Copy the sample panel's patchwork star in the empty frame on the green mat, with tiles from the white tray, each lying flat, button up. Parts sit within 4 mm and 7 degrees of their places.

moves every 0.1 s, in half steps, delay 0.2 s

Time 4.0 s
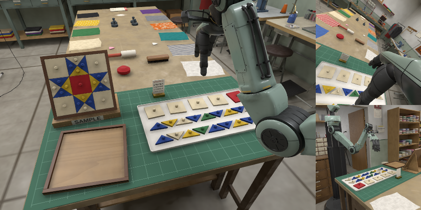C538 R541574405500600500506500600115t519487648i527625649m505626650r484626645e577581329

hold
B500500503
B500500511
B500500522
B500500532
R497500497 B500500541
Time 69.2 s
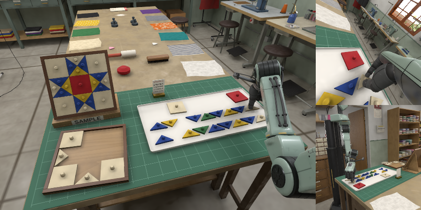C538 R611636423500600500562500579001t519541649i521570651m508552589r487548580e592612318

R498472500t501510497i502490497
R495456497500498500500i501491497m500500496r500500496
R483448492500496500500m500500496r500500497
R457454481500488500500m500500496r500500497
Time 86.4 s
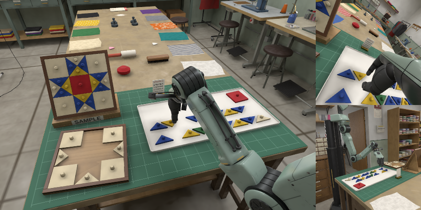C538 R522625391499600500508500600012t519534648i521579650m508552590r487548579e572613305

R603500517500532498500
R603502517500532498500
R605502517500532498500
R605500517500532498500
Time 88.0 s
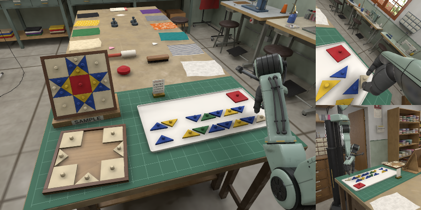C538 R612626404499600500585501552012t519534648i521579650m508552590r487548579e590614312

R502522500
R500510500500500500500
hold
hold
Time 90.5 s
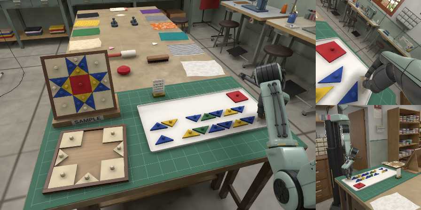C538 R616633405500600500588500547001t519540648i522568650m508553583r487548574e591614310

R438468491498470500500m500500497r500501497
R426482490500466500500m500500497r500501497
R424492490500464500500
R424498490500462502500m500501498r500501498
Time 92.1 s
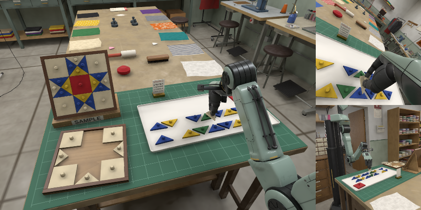C538 R555622397501600500507500600001t519540648i522568650m508554576r487551567e583616302

R422500490500462502500t502510497i501491497r500501500
R424500490500464502500
R424500490500464502500
R422500491500462502500
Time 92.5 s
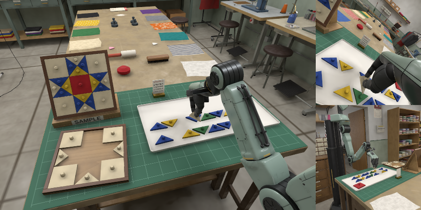C538 R538622395501600500478500598001t520540648i522568650m508554576r487551567e580615305

R422500491500462502500
R424500490500464502500
R424500490500464502500
R422500491499462504500
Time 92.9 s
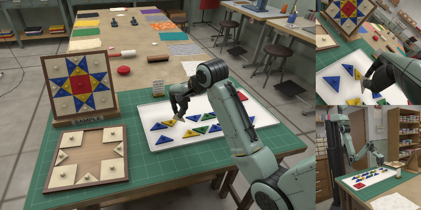C538 R520622393501600500451501587001t520541648i522568650m508554576r487552567e576613309

R422500491499462504500
R422500490500464502500
R424500490500464502500
R422500490500464502500
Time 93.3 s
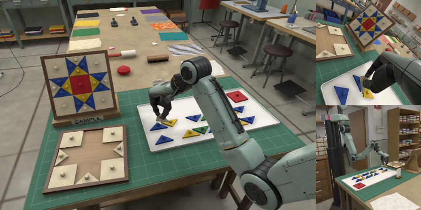C538 R503623391501600500428501570001t520541648i522568650m508554576r487552567e570611314

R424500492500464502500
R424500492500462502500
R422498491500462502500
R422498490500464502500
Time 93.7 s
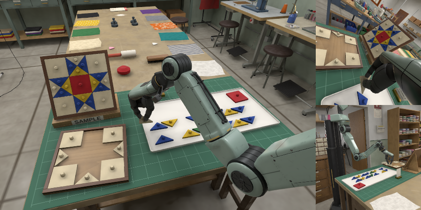C538 R486623389501600500412501547001t520541648i522568650m508554576r487552567e562606320

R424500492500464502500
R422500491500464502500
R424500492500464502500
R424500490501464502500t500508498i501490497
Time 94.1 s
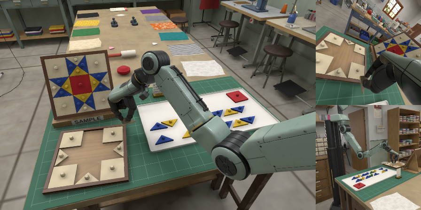C538 R468623386501600500402501519001t520541648i522568650m508554576r487552567e552599327

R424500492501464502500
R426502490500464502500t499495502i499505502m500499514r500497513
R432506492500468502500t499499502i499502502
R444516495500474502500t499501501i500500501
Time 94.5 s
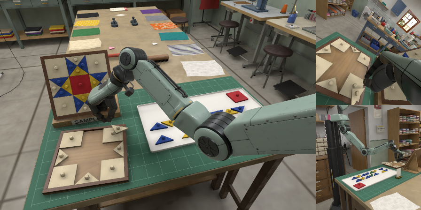C538 R451623384501600500400501491000t520546647i523562649m508554576r487552567e540588334

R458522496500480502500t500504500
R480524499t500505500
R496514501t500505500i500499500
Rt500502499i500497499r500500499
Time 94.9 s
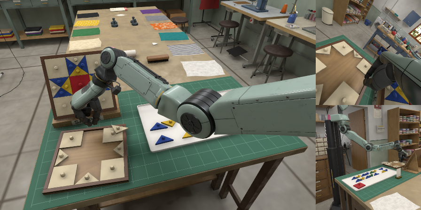C538 R438626382501600500405501470000t519546649i522563650m508553590r487549580e529575339

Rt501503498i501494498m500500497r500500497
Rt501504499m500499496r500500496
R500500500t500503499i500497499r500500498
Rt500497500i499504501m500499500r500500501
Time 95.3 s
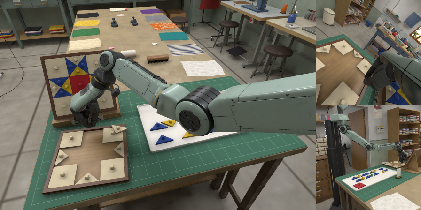C538 R438628383500600500405500469000t519547648i522563650m508553589r487549579e529575340

Rt500490500i498513501m500500503r500500503
Rt500488500i498515500m500501503
Rm500501502
Rt500495500
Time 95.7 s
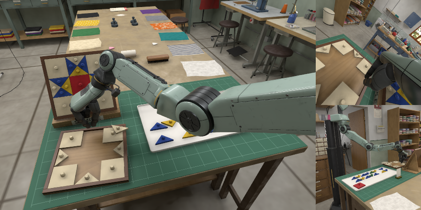C538 R438628383500600500405500470000t519544649i522567651m508552587r487549578e529575339

hold
hold
hold
hold
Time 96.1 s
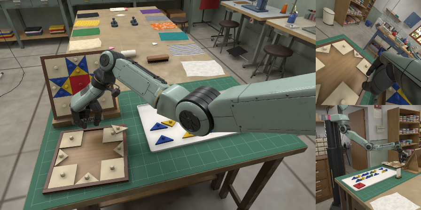C538 R438628383500600500405500470012t519534649i520578650m508553589r487549579e529575340

R504490501500502500500
R508482500500506500500
R518486502500510500500
R526494504500516498500
R534498506500520498500
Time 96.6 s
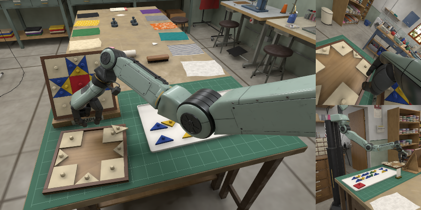C538 R439625383500600500404500473012t519534649i520578650m508553589r487549579e530576339

R537500507500524498500
R540500505499526498500
R540500505499526498500
R540502505500526500500
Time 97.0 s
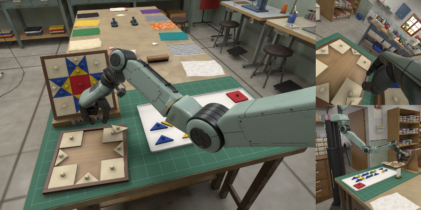C538 R447625384501600500401501489012t519534649i520578650m508553589r487549579e536585335

R540502505500524498500
R538502505500524498500
R535502506500522498500
R530504505500518498500
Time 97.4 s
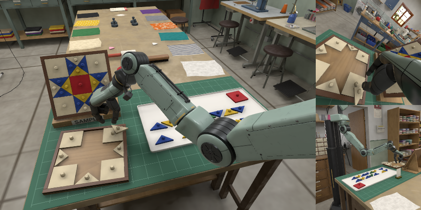C538 R456625385501600500400501509012t519534649i520578650m508553589r487549579e543593331

R524504504500514498500
R514514501499510498500
R506518501
R502514499
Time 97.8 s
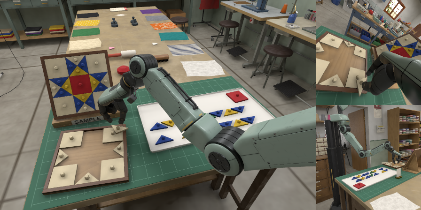C538 R462626386502600500403502522012t519534649i520578650m508553589r487549579e548597327

hold
hold
hold
hold
hold
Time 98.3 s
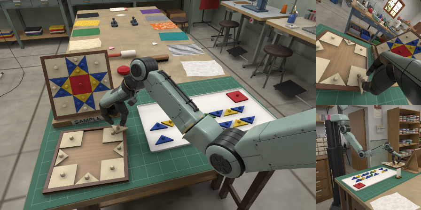C538 R462628386503600499403503523012t519534649i520578650m508553589r487549579e549598327

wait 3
R500514500t500504500i500496500
R500528500t500505500i501494500
R500528500t500505500i501494500
R500518500t500504500i501494500
R500508500t500504500i501494500
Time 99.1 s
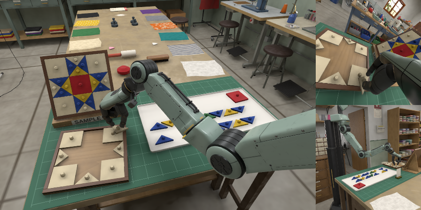C538 R462631386503600499403503523007t519537649i521575650m508553589r487549579e549599326

Rt500501500i500496500
Rt500503499i500496498
Rt501507498i501493497m500500497r500500497
R502494500t501510497i502490496m500500496
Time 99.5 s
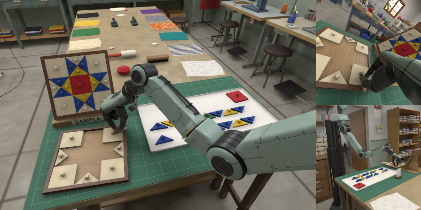C538 R462634386502600499403503523002t519540649i522570651m508553589r487549579e550599326

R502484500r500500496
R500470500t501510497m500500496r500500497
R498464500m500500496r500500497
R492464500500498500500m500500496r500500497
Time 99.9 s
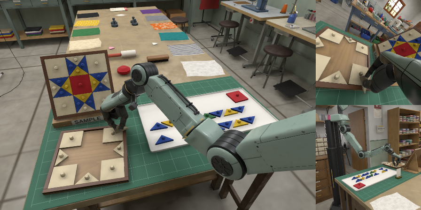C538 R463632386502600499403503523001t520541648i522569650m508553586r487549576e550599326

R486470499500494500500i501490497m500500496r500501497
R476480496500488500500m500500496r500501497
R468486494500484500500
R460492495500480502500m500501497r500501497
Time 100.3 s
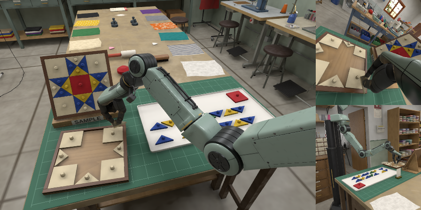C538 R461625386502600499402502521000t520544648i522566649m508553581r487549572e547597328

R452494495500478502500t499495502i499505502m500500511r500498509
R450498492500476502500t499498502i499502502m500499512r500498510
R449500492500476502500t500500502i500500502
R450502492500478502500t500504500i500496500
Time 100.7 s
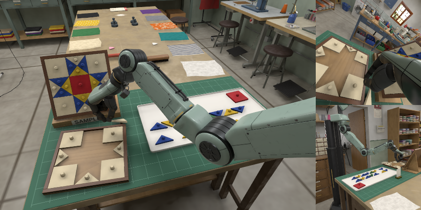C538 R452623385502600499400502506000t520546647i522563649m508553580r487549571e541591332

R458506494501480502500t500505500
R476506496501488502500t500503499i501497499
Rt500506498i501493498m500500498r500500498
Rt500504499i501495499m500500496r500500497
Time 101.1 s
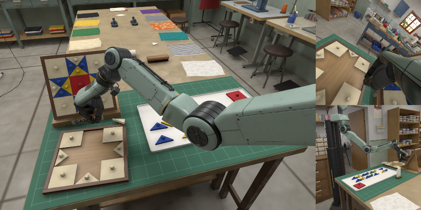C538 R441623383502600500401501489000t520547649i522563650m508552590r487548580e533582336

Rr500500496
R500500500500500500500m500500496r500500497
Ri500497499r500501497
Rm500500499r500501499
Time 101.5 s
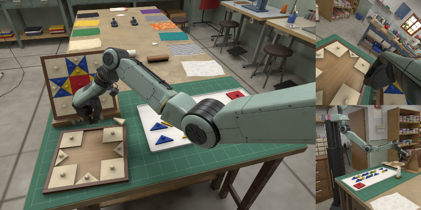C538 R441624383501600500401501487000t519547649i523562650m508552586r487548577e533581336

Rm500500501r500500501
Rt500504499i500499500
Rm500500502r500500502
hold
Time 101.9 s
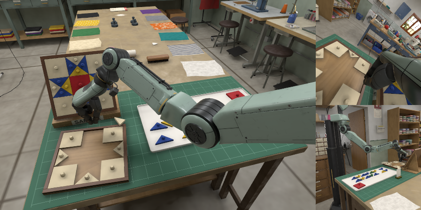C538 R440624383501600500401501487000t519546649i522561650m508552584r487549575e533581336

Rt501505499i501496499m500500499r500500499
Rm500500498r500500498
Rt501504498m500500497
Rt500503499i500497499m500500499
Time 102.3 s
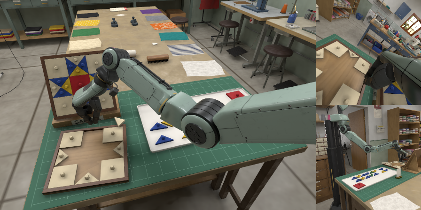C538 R440624383501600500401501487000t519548649i522563651m508552586r487549576e533581336

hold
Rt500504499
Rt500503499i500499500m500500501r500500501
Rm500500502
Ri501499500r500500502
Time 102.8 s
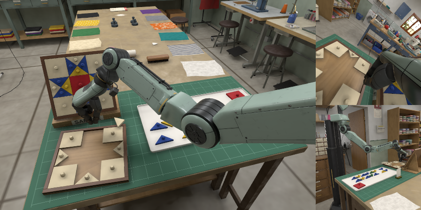C538 R440624383501600500401501487000t519546649i522561650m508552584r487549574e533581336

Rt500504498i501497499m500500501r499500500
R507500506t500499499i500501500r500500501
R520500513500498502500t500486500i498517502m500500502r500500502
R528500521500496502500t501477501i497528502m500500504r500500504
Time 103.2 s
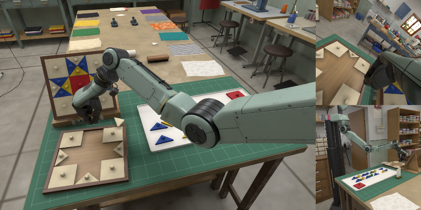C538 R440624383501600500401501487000t519547649i523562650m508552585r486549576e533581336

R535498527500496500500t500474500i497529501
R538498530500496500500t500483499i498521498
R543500533500494500500t500493499i499509497
R547502534500494500500
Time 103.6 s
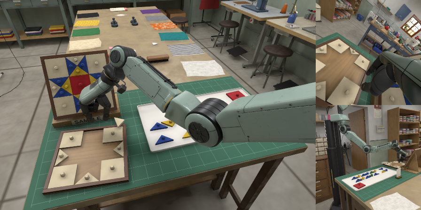C538 R446623387500600500401500485024t519525649i520585653m508552589r486549579e536582338

R547504534500494500500i500500499
R542508533
R538512530500496500500
R526520519i500499500
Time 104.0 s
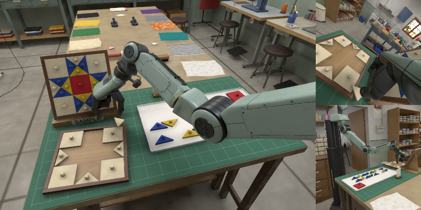C538 R456624394499600500402500480036t519518648i519594650m508552589r486549580e541583342

R512528509499498498500
R505526503
R501520502
R500514500
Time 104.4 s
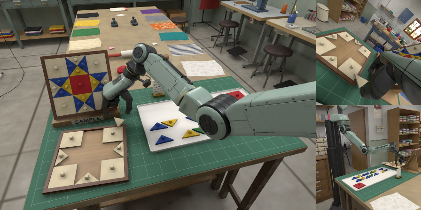C538 R462628399500600500402500478036t519518648i519593650m508552589r486549580e544583344

hold
hold
hold
R500500500
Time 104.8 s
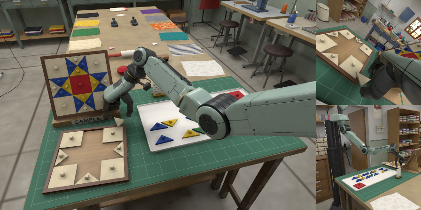C538 R462631399500600500402500478036t519518648i519593650m508552589r486549580e544583344

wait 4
R502514499499500506500
R502526499500500510500
R502528500500500510500
R502522500498500510500
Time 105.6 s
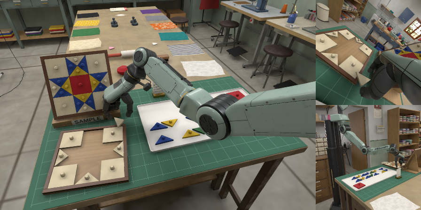C538 R462632399499600499402498478035t519518648i519593650m508552589r486549580e544584344

R500518498
R500514500
hold
hold
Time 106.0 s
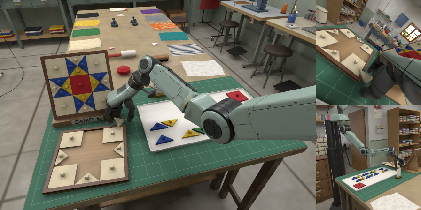C538 R463638399492600498403492478035t519518648i519593650m508552589r486549580e547586343

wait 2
Rt500502500i500498500
Rt500505500i500495500
hold
Rt500504500i500495500
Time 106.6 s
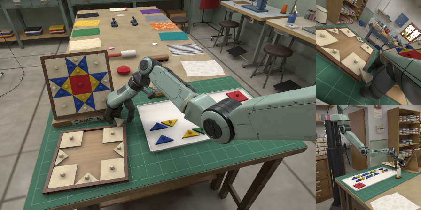C538 R462639399492600498403492478035t519519648i519593650m508552589r486549580e547586343

Rt500503500i500495500
Rt500503500i500495500
Rt500503500i500495500
Rt500503500i501495500
